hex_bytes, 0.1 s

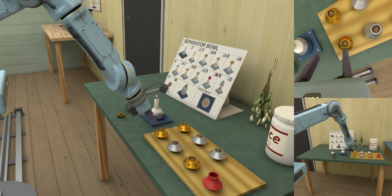R 23 383 738, 54 84 10, 19 -1 -98, 63. Base. Camera 449, 0 38 93, 100 0 0

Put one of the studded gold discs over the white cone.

7EE88284C7FC8127FF1F3800800800
